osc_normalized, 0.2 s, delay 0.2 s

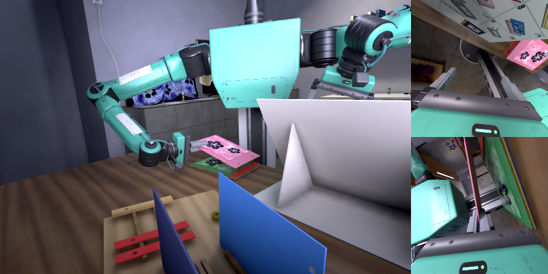R 240 -180 87, -71 70 -5, -13 -21 -97, 4. L 343 217 206, -40 -23 -89, -20 -92 33, 110. Base. Camera 1034 52 312, -94 -26 -23, -26 96 -7

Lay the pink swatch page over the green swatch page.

[-0.001, 0.000, -0.005, 0.000, 0.000, 0.000, 1.00, 0.000, 0.000, 0.000, 0.000, 0.000, 0.000, -1.00, 0.000, 0.000, 0.000]
